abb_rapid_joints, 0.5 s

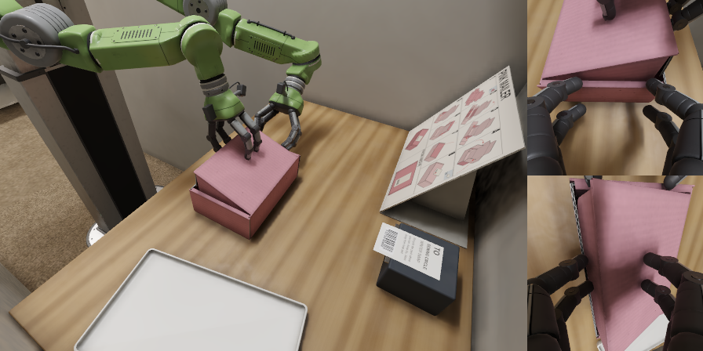R joints -31 -13 70 39 18 -94 60, 533 25 904, 34 0 -94, 94 0 34, 63, tips 18 -38 146, 18 41 147, -18 41 147, -18 -35 146. L joints 15 16 40 21 81 -111 17, 564 141 875, 1 -73 -69, -100 0 -2, 72, tips 19 43 146, 18 -46 146, -18 -45 146, -18 44 147. Torso joints 786. Base. Camera 854 -410 1318, -36 64 -68, 86 51 3
T_ROB_R: MoveAbsJ [-31.1,-12.9,69.7,38.9,18.3,-94.4,60.0], vmax, fine, tool0;
T_ROB_R: g_MoveTo 63.0;
T_ROB_R: Set_thumb [18.4,-38.2,146.5];
T_ROB_R: Set_index [18.4,40.7,146.6];
T_ROB_R: Set_middle [-18.4,40.7,146.5];
T_ROB_R: Set_ring [-18.4,-35.5,146.4];
T_ROB_L: MoveAbsJ [14.6,16.2,40.3,21.3,81.1,-111.3,16.8], vmax, fine, tool0;
T_ROB_L: g_MoveTo 72.3;
T_ROB_L: Set_thumb [19.3,42.7,146.0];
T_ROB_L: Set_index [18.4,-45.7,146.2];
T_ROB_L: Set_middle [-18.4,-44.7,146.5];
T_ROB_L: Set_ring [-18.4,44.4,146.8];
Set_torso [785.7];
Set_base [0.0,0.0,0.0];

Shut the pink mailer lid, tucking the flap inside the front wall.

T_ROB_R: MoveAbsJ [-31.1,-12.9,69.8,38.8,18.4,-94.6,60.0], vmax, fine, tool0;
T_ROB_R: g_MoveTo 59.9;
T_ROB_R: Set_thumb [18.4,-39.0,147.0];
T_ROB_R: Set_index [18.4,37.7,146.4];
T_ROB_R: Set_middle [-18.4,37.5,146.6];
T_ROB_R: Set_ring [-18.4,-39.7,146.5];
T_ROB_L: MoveAbsJ [15.1,13.9,43.1,21.7,80.9,-113.0,18.5], vmax, fine, tool0;
T_ROB_L: g_MoveTo 73.3;
T_ROB_L: Set_thumb [18.4,44.4,147.1];
T_ROB_L: Set_index [18.4,-45.0,146.9];
T_ROB_L: Set_middle [-18.4,-44.4,146.5];
T_ROB_L: Set_ring [-18.4,44.1,146.8];
